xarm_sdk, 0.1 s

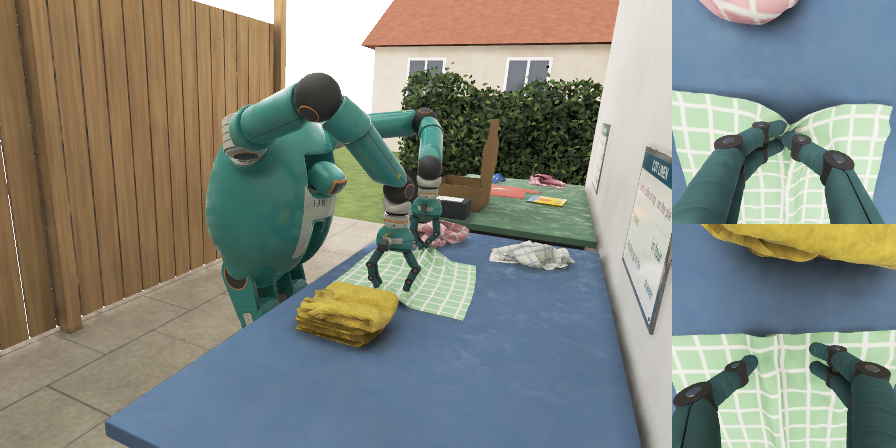R 425 -165 868, 1 0 -100, -100 -5 -1, 56, tips 0 -37 145, 12 35 147, -12 36 147. L 407 168 878, 2 1 -100, 100 4 2, 0, tips 0 5 146, 12 -5 146, -12 -7 147. Base. Camera 761 -1164 1290, -43 87 -26, 89 45 4
right.set_servo_cartesian([425.3, -165.2, 867.5, -179.7, 0.2, -87.0])
right.set_gripper_position(378)
right.move_thumb(0.0, -37.4, 145.4)
right.move_index(11.5, 35.4, 146.8)
right.move_middle(-11.5, 36.1, 147.2)
left.set_servo_cartesian([406.5, 167.6, 878.4, 179.1, -0.7, 92.2])
left.set_gripper_position(0)
left.move_thumb(0.0, 4.9, 145.5)
left.move_index(11.5, -5.2, 145.8)
left.move_middle(-11.5, -6.7, 146.6)
base.move(0.0, 0.0, 0.0)

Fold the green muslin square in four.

right.set_servo_cartesian([424.3, -166.2, 863.6, -179.7, 0.2, -86.9])
right.set_gripper_position(371)
right.move_thumb(0.0, -36.4, 145.4)
right.move_index(11.5, 34.9, 147.5)
right.move_middle(-11.5, 35.6, 147.0)
left.set_servo_cartesian([406.4, 167.6, 878.2, 179.2, -0.7, 92.3])
left.move_thumb(0.0, -19.8, 130.5)
left.move_index(11.5, 12.2, 137.0)
left.move_middle(-11.5, 12.2, 137.1)
